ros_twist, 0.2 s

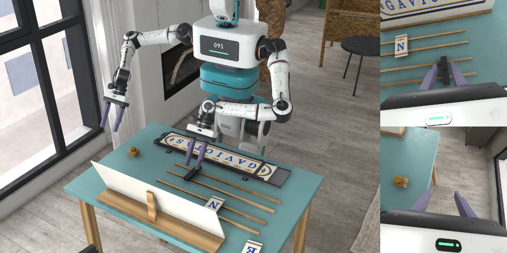R 517 -401 79, 56 -1 -83, 0 -100 1, 70. L 551 99 59, 56 0 -83, -1 -100 0, 42. Base. Camera 1783 928 1168, -71 -48 -52, -54 84 -4

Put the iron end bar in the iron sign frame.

right_twist: {linear: {x: 0.000, y: 0.000, z: 0.000}, angular: {x: 0.00, y: 0.00, z: 0.00}}
right_gripper: {position: 0.070}
left_twist: {linear: {x: -0.002, y: -0.004, z: -0.070}, angular: {x: 0.00, y: 0.01, z: -0.04}}
left_gripper: {position: 0.042}
cmd_vel: {linear: {x: 0.000, y: 0.000}, angular: {z: 0.00}}
